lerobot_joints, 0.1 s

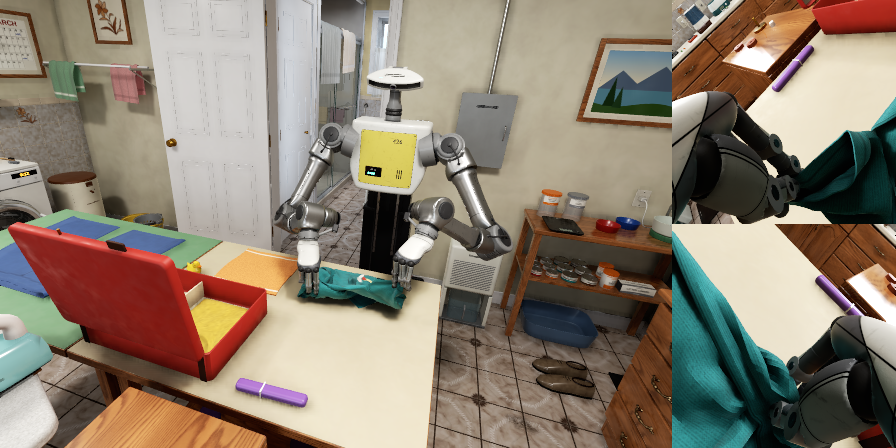R joints 28 22 -34 111 18 -84 30, 628 -109 872, 0 0 -100, 94 33 0, 0, tips 19 53 131, 30 63 138, 6 55 138, -11 47 60. L joints 31 35 -30 120 31 -83 31, 632 161 955, 8 -4 -100, -92 39 -9, 0, tips 19 -54 131, 29 -60 137, 5 -42 130, -11 -51 131. Torso joints 752. Base. Camera 1495 225 1497, -88 -27 -40, -31 95 4
{"right_j1.pos": 28.0, "right_j2.pos": 22.1, "right_j3.pos": -34.2, "right_j4.pos": 110.6, "right_j5.pos": 18.4, "right_j6.pos": -84.1, "right_j7.pos": 30.2, "right_grip.pos": 0, "right_thumb_x.pos": 19.2, "right_thumb_y.pos": 52.8, "right_thumb_z.pos": 130.6, "right_index_x.pos": 29.7, "right_index_y.pos": 63.4, "right_index_z.pos": 138.1, "right_middle_x.pos": 6.3, "right_middle_y.pos": 55.1, "right_middle_z.pos": 137.7, "right_ring_x.pos": -10.8, "right_ring_y.pos": 47.0, "right_ring_z.pos": 60.1, "left_j1.pos": 31.2, "left_j2.pos": 34.7, "left_j3.pos": -30.2, "left_j4.pos": 120.4, "left_j5.pos": 30.6, "left_j6.pos": -83.3, "left_j7.pos": 30.9, "left_grip.pos": 0, "left_thumb_x.pos": 19.3, "left_thumb_y.pos": -53.6, "left_thumb_z.pos": 131.2, "left_index_x.pos": 29.1, "left_index_y.pos": -59.9, "left_index_z.pos": 137.3, "left_middle_x.pos": 5.2, "left_middle_y.pos": -41.7, "left_middle_z.pos": 130.1, "left_ring_x.pos": -11.5, "left_ring_y.pos": -51.3, "left_ring_z.pos": 131.4, "t1.pos": 751.7, "forward.pos": 0.0, "left.pos": 0.0, "turn_left.pos": 0.0}

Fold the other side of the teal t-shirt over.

{"right_j1.pos": 28.1, "right_j2.pos": 22.0, "right_j3.pos": -34.3, "right_j4.pos": 108.9, "right_j5.pos": 18.4, "right_j6.pos": -82.4, "right_j7.pos": 29.7, "right_grip.pos": 0, "right_thumb_x.pos": 21.4, "right_thumb_y.pos": 75.6, "right_thumb_z.pos": 118.1, "right_index_x.pos": 20.0, "right_index_y.pos": 35.3, "right_index_z.pos": 127.0, "right_middle_x.pos": 4.7, "right_middle_y.pos": 33.7, "right_middle_z.pos": 124.5, "right_ring_x.pos": -10.8, "right_ring_y.pos": 47.0, "right_ring_z.pos": 60.1, "left_j1.pos": 31.6, "left_j2.pos": 34.5, "left_j3.pos": -30.5, "left_j4.pos": 119.2, "left_j5.pos": 30.5, "left_j6.pos": -82.9, "left_j7.pos": 30.4, "left_grip.pos": 0, "left_thumb_x.pos": 21.3, "left_thumb_y.pos": -77.6, "left_thumb_z.pos": 117.2, "left_index_x.pos": 19.4, "left_index_y.pos": -32.0, "left_index_z.pos": 124.9, "left_middle_x.pos": 5.7, "left_middle_y.pos": -41.3, "left_middle_z.pos": 129.2, "left_ring_x.pos": -11.4, "left_ring_y.pos": -52.2, "left_ring_z.pos": 131.5, "t1.pos": 751.7, "forward.pos": 0.2, "left.pos": 0.0, "turn_left.pos": 0.0}
